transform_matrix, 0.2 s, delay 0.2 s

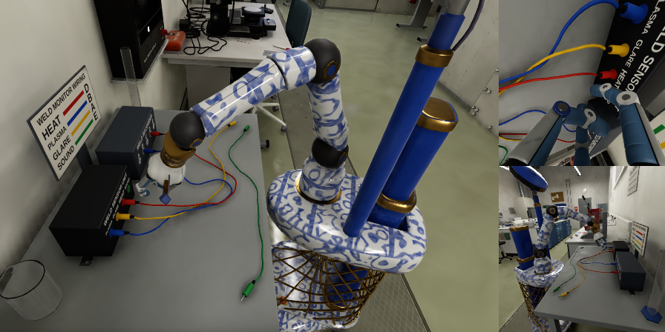R 493 328 90, 46 -3 -89, 89 -6 46, 33, tips 0 28 102, 20 12 147, -20 11 147. Base. Camera 131 776 650, 19 -74 -65, -95 -30 7
matrix: 0.064 0.887 0.457 0.493 0.998 -0.057 -0.028 0.328 0.001 0.458 -0.889 0.090; gripper: 0.033; thumb: 0.000 0.028 0.102; index: 0.020 0.012 0.147; middle: -0.020 0.011 0.147
base: 0.000 0.000 0.000

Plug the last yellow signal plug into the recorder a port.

matrix: 0.366 0.830 0.420 0.488 0.931 -0.327 -0.164 0.252 0.001 0.451 -0.892 0.088
